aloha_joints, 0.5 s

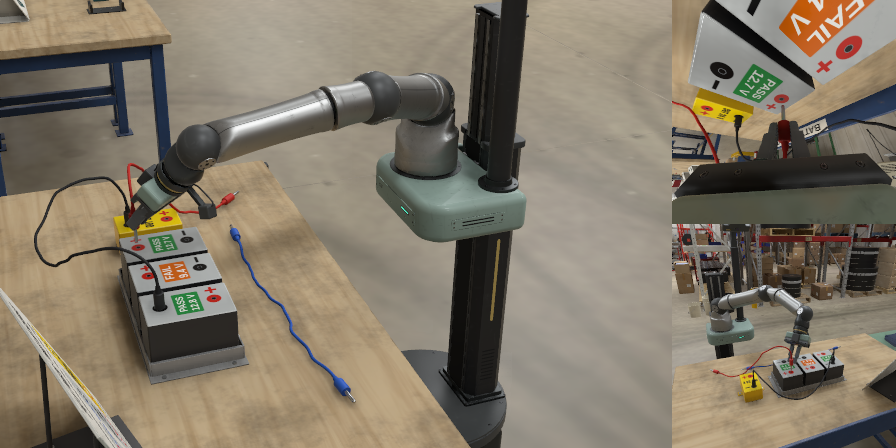R joints -53 68 -63 52 21 62 64, 737 245 1009, 45 -46 -77, 71 70 0, 16. Torso joints 521. Base. Camera 939 1844 1824, -31 -83 -46, -94 34 0
[-0.921, 1.189, -1.095, 0.908, 0.359, 1.089, 1.117, 0.15, 0.521, 0.000, 0.000, 0.000]

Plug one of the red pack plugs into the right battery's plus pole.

[-0.927, 1.197, -1.091, 0.927, 0.360, 1.069, 1.121, 0.00, 0.521, 0.000, 0.000, 0.000]
